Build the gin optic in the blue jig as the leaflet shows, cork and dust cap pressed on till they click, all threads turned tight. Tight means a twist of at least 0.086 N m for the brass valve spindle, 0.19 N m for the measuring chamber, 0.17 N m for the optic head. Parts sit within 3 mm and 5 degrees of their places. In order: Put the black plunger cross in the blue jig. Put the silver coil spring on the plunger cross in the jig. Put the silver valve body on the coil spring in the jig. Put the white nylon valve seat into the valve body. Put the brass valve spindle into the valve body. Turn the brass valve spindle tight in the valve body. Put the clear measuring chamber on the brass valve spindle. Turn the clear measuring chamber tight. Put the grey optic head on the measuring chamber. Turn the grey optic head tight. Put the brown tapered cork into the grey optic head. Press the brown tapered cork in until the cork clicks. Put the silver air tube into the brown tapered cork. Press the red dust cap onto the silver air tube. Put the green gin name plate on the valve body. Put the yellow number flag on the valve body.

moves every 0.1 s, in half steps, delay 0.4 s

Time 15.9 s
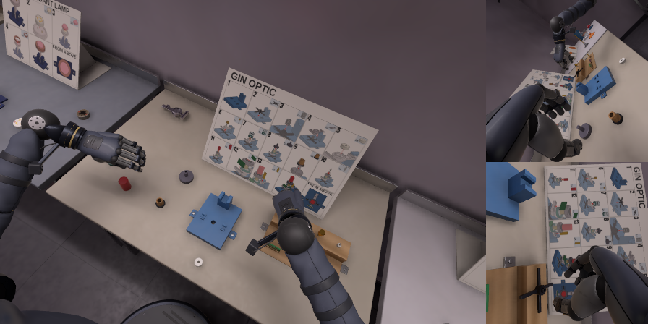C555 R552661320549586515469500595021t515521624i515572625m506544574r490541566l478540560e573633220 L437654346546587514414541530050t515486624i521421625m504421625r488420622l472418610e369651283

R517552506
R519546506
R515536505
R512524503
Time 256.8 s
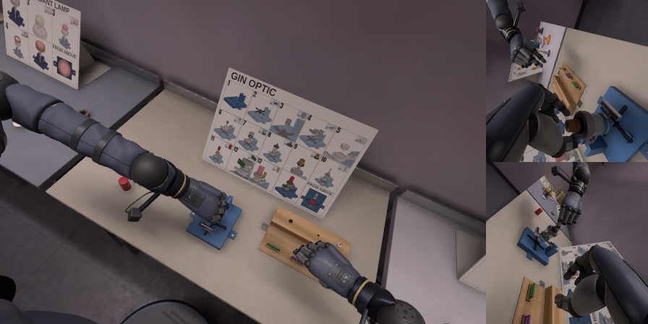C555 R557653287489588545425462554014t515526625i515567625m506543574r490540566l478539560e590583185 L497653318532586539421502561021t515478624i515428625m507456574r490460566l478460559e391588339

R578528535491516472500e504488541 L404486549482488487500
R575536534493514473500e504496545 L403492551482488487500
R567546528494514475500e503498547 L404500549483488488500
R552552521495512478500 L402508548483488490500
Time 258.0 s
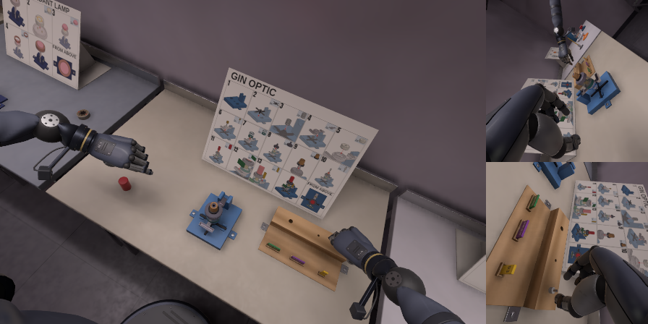C555 R591670300535588532432500573014t515526625i515567625m506543574r490540566l478539560e591579205 L443650342546587517414538535022t515478624i515428625m507456574r490460566l478460559e343587302

L500500500
hold
R502502501
R504512506
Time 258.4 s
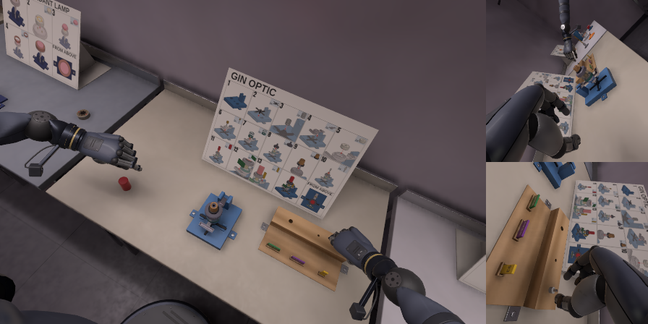C555 R591670300535588532432500573014t515526625i515567625m506543574r490540566l478539560e591579205 L438653345547587515414541531022t515478624i515428625m507456574r490460566l478460559e342587301

R508524510
R512532512
R514536513
R510530511
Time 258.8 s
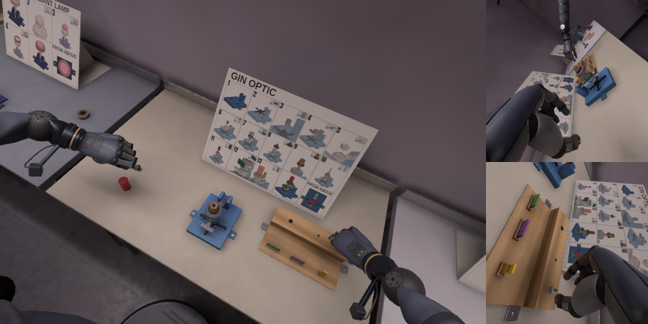C555 R591671300535588532432500573014t515526625i515567625m506543574r490540566l478539560e591580205 L438653345547587515414541531022t515478624i515428625m507456574r490460566l478460559e342587301

R507520508
R505510504
hold
hold
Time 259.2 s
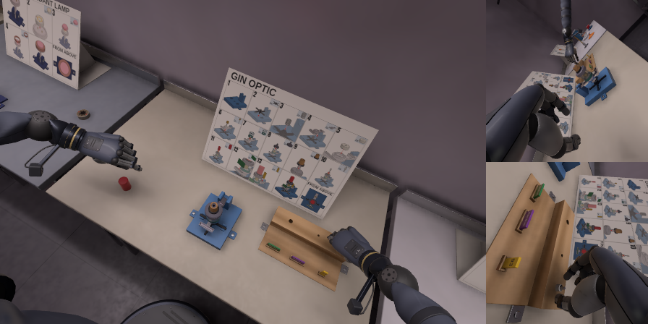C555 R594678303534588532432500573014t515526625i515567625m506543574r490540566l478539560e591587208 L438653345547587515414541531022t515478624i515428625m507456574r490460566l478460559e342587301

hold
Rt501506500i500497501
Rt501507500
Ri500495500
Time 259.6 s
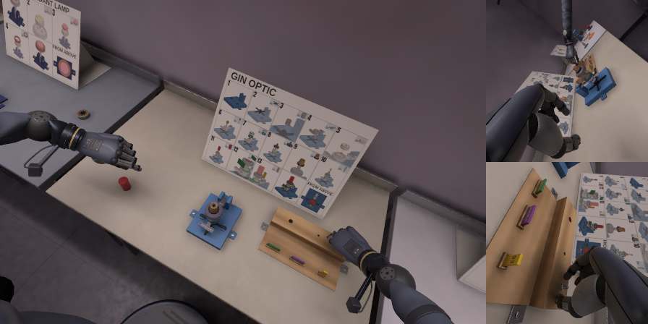C555 R594679304535588532432500573014t514526625i515567625m506543574r490540566l478539560e591589208 L438653345547587515414541531022t515478624i515428625m507456574r490460566l478460559e342587301

Rt501506500i501493500
Rt500505500i501493500
Rt500505500i501493500
Rt500500499i501491499
R502506496i501490499
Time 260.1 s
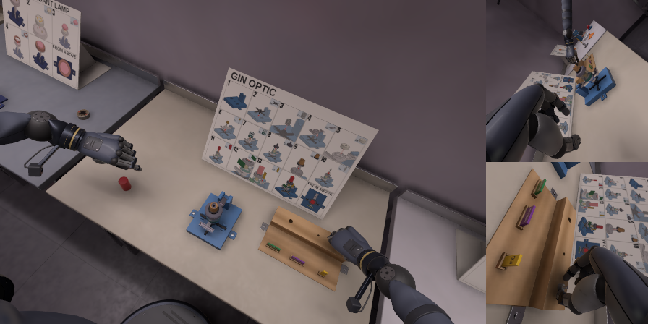C555 R594678304535588532432500573006t515532625i515564626m506543574r490540566l478539560e591589208 L438653345547587515414541531022t515478624i515428625m507456574r490460566l478460559e342587301

R502504496t500503499
R502488496t501509498i502492497m500500499r500500498l501500499
R502468496t501510498i501494497m500500497r500500497l501500497
R496446500t501508498
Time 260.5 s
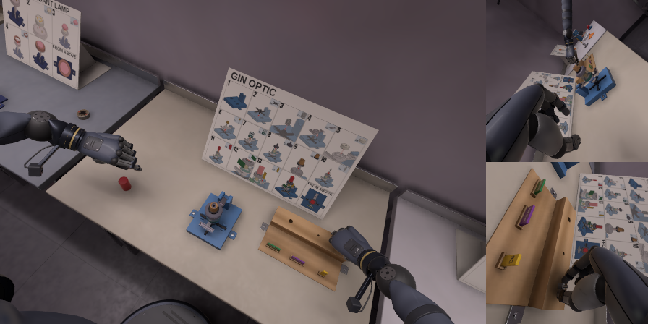C555 R594678304535588532432500573003t515533625i516558627m506543574r490540566l478539560e591589208 L438653345547587515414541531022t515478624i515428625m507456574r490460566l478460559e342587301

R481436503m500500497r500500497l500500497
R462426507m500500497e495432502
R445426510r500501498l500501498e490422508
R439440510e484420521
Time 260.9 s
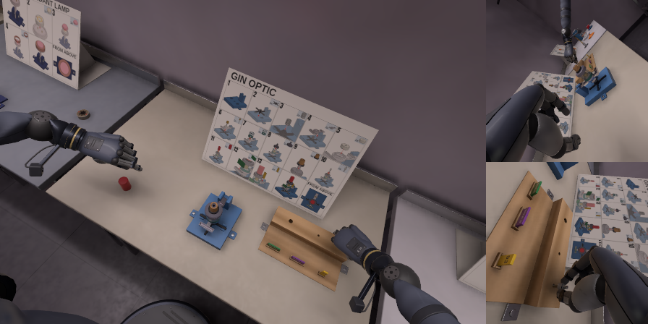C555 R594672303535588532432500573001t515535625i516558626m506543572r490540564l479539557e591583207 L438653345547587515414541531022t515478624i515428625m507456574r490460566l478460559e342587301

R440454511e483438528
R443464510e487458520
R443470510e491470511
R441474509499500502500e498494504
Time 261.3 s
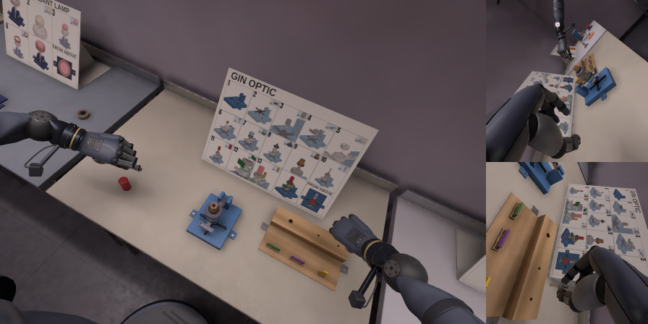C555 R584658305535588532432500573001t515535625i516558626m506543569r490541561l479540555e589568210 L438653345547587515414541531022t515478624i515428625m507456574r490460566l478460559e342587301

R439476510e508522493
R437480509e512544492
R434482510e516568488
R432480511e517596492
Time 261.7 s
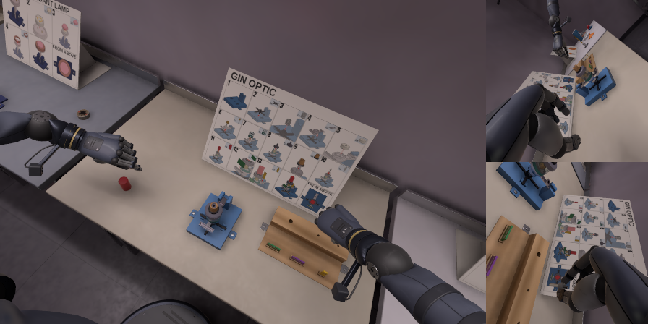C555 R571651307535588532432500573001t515535625i516558626m506543569r490541561l479540555e587561212 L438653345547587515414541531022t515478624i515428625m507456574r490460566l478460559e342587301

R433484512e512612499 Le501496503
R435486513e503612508
R432486511e490618522
R422484513e477626538
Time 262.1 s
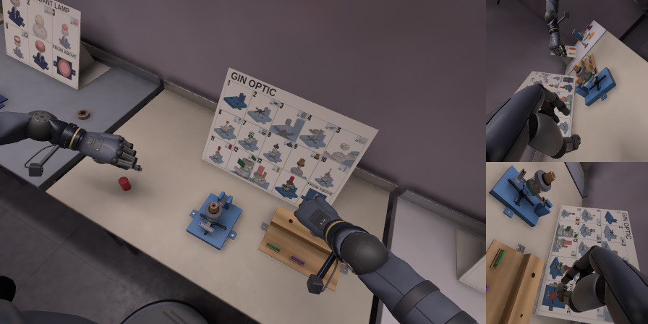C555 R557647310534589531432501573001t515535625i516558626m506543569r490541561l479540555e590576210 L438653345547587515414541531022t515478624i515428625m507456574r490460566l478460559e342587301

R409486516e460632554
R402492518e440632570
R399492516e425620574
R397496515e413604577
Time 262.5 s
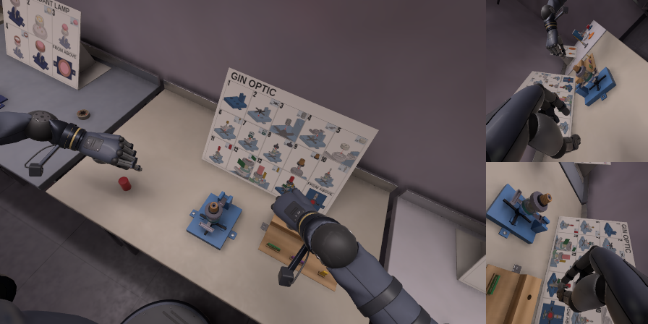C555 R542643312534589531432500573001t515535625i516558626m506543569r490541561l479540555e588601215 L438653345547587515414541531022t515478624i515428625m507456574r490460566l478460559e342587301

R396498517e407588576
R401500515e406570568
R410504515e412552555
R429508512e427538540
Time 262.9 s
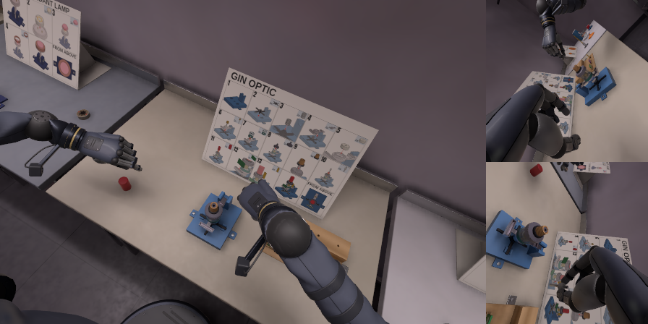C555 R521642316534589532432500573001t515535625i516558626m506543569r490541561l479540555e573626231 L438653345547587515414541531022t515478624i515428625m507456574r490460566l478460559e342587301

R446510509e447526526
R468506503e469516515
R488502501e487506505
Re498500499
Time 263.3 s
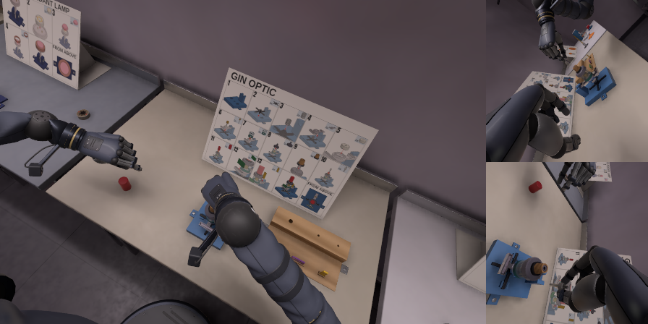C555 R502643319534589532432500573001t515535625i516558626m506543569r490541561l479540555e555639243 L438653345547587515414541531022t515478624i515428625m507456574r490460566l478460559e342587301

hold
hold
hold
R498500499501500498500
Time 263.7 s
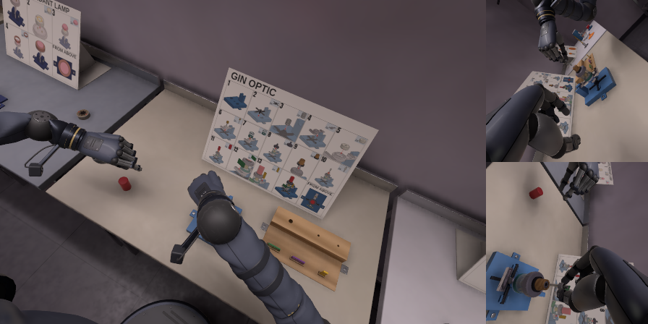C555 R498644320534588532432500573001t515535625i516558626m506543569r490541561l479540555e551641244 L438653345547587515414541531022t515478624i515428625m507456574r490460566l478460559e342587301

R498504499501500494500
R498508499500500491500
R498510499500500491500
R496510500501500492500
R497510501
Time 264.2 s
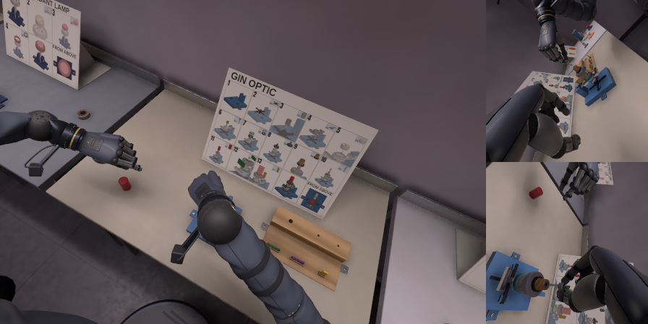C555 R497644320535588532432501573001t515535625i516558626m506543569r490541561l479540555e551640245 L438653345547587515414541531022t515478624i515428625m507456574r490460566l478460559e342587301

R500510500
R501512498
R501512498
R500512500
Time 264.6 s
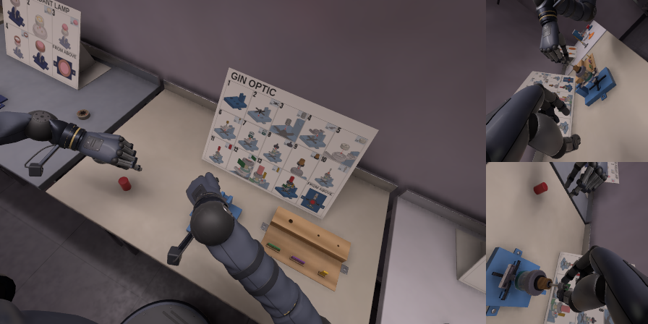C555 R497646320541585532432505573001t515535625i516558626m506543569r490541561l479540555e550640245 L438653345547587515414541531022t515478624i515428625m507456574r490460566l478460559e342587301

R500510500
R500510500
R500510500
R501510498
